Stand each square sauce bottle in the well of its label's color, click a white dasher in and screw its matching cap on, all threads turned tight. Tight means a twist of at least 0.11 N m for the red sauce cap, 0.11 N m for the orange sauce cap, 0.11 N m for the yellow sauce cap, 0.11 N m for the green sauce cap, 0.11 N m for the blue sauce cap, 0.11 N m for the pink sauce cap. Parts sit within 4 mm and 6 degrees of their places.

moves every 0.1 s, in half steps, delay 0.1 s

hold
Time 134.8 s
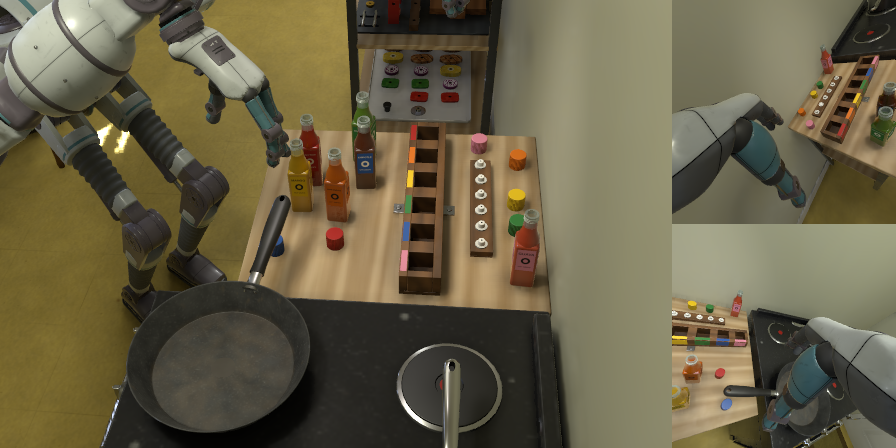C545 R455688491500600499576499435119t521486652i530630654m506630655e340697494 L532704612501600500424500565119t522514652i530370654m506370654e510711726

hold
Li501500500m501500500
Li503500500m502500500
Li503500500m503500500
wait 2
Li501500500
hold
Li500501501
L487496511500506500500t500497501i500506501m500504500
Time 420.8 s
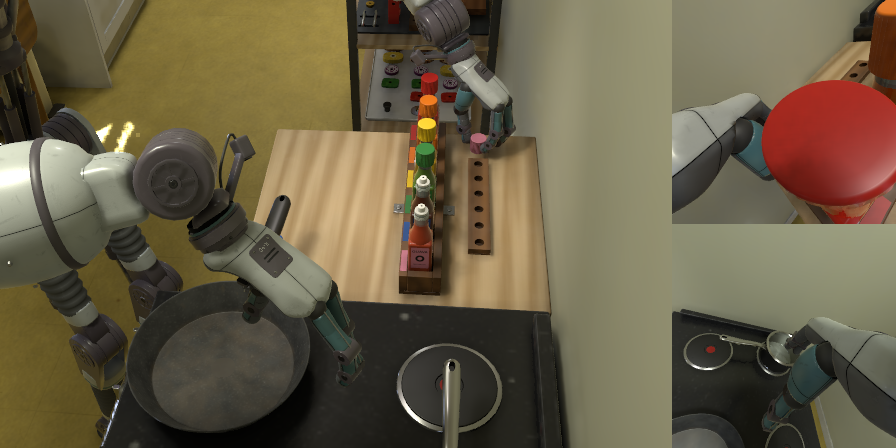C545 R480688394500600500584499445119t521486652i530630654m506630655e344646392 L559762571494599489415501552024t522466653i534422654m509421654e476652666

L500464500500492500500i499506498m500506498
L499428498500484500500
L494396490502470501500t500488497i499507498e483474524
L489380480502458501500t501486496i499508498m500507497e487472519
L483374462500452500500t501484496m500508497e497474503
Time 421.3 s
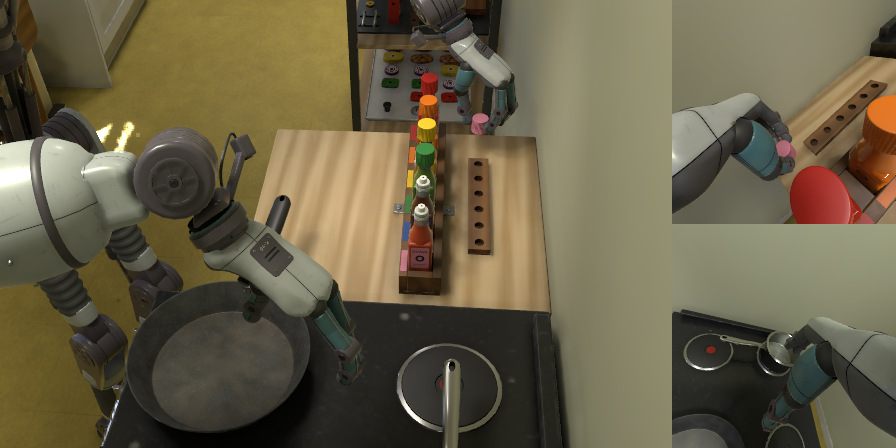C545 R480688394500600500584499445119t521486652i530630654m506630655e344646392 L558746569496599489407501537023t522465653i534422654m509421654e473649671

L478382449499450502500e513474481
L471394428502450501500i499508498e530468458
L463412412504450501500e548468430
L455430395502452501500e559464404
L450448385501452502500e563464380
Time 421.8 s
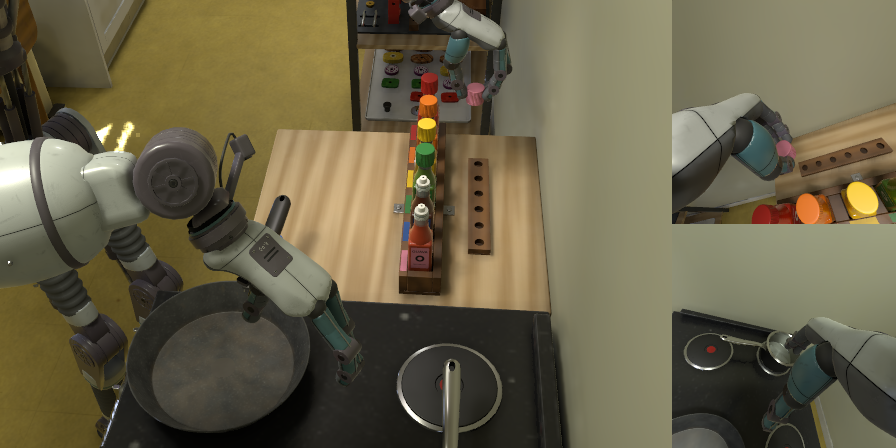C545 R480688394500600500584499445119t521486652i530630654m506630655e344647391 L551717553502599487400501493023t522465653i534422654m509421654e477642665

L447468378502450501500e564468360
L447480374502450501500e561474342
L444500375503452503500e555484332
L445502372504452501500e542492325
L445502372504450501500e529498319
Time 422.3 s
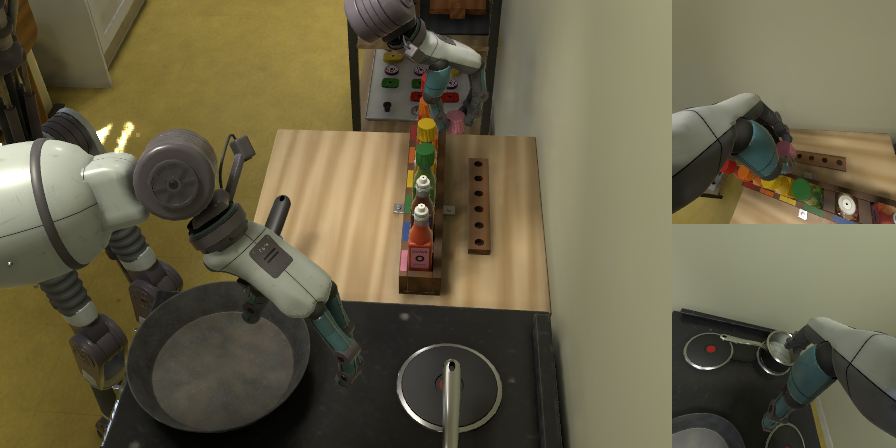C545 R480688394500600500584500445119t521486652i530630654m506630655e344647391 L538711521507599488413500450023t522465653i534422654m509421654e492635630

L443502371502450501500e517504320
L442512375502452501500e505516325
L446516382502454501500e491508332
L461518407502462501500e483492363
L473526437500472500500e481488402
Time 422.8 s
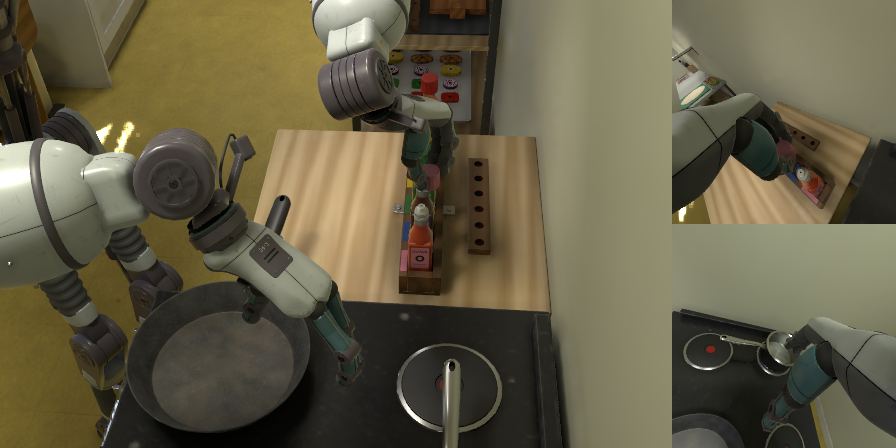C545 R480687394501600500584499445119t521486652i530630654m506630655e344647391 L525713489511599493443500418023t522465653i534422654m509421654e496636585

L485524471500486500500e489496449
hold
hold
L501502504499500502500
hold
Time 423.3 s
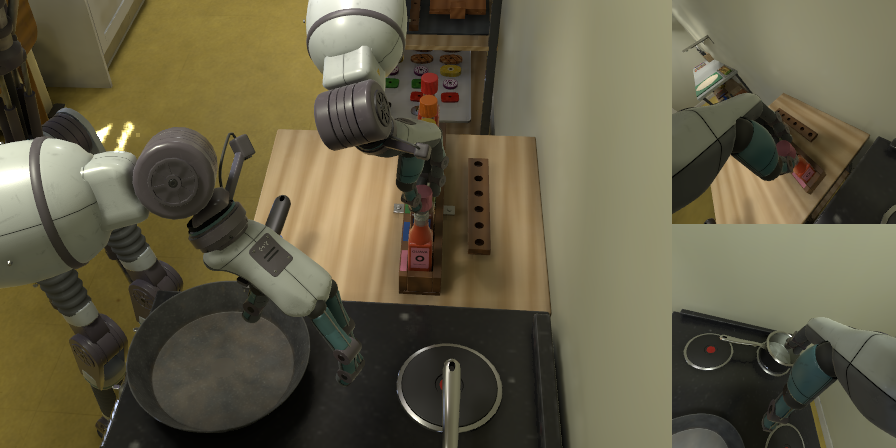C545 R480688394500600500584499445119t521486652i530630654m506630655e344646392 L522716484511599494451500413023t522465653i534422654m509421654e494635571

L501502498
L500508500502500501500
L499512502
L499514502502500501500
L499516502
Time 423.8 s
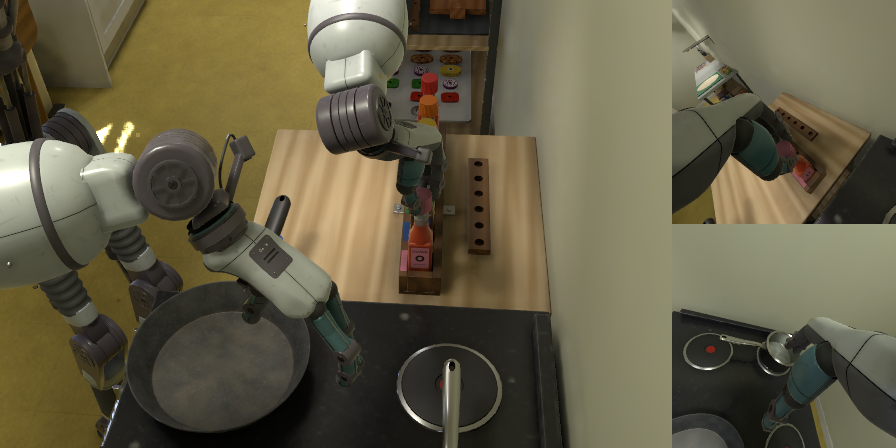C545 R480688394500600500584499445119t521486652i530630654m506630655e344646391 L522718484511599495451501413023t522465653i534422654m509421654e494636571

L500516500
L500516500
L500516500
L500516500500506500500
L502510501500530500500e505488522
